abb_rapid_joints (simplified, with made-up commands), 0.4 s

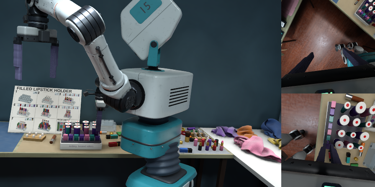R joints 84 31 -89 100 84 -88 22, 455 -110 901, 2 0 -100, 73 -68 1, 18. L joints 12 136 10 99 140 -102 13, 306 398 1242, 0 0 -100, 0 -100 0, 128. Torso joints 372. Base. Camera -534 991 1390, 54 -82 -18, -82 -56 9
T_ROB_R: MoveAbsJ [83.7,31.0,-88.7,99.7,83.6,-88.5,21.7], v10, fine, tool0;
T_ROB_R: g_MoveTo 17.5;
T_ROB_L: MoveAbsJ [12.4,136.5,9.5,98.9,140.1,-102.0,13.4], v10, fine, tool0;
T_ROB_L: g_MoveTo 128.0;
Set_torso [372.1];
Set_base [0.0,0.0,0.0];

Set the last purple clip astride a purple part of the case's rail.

T_ROB_R: MoveAbsJ [82.5,30.2,-89.4,98.6,82.6,-87.7,21.0], v40, fine, tool0;
T_ROB_R: g_MoveTo 0.1;
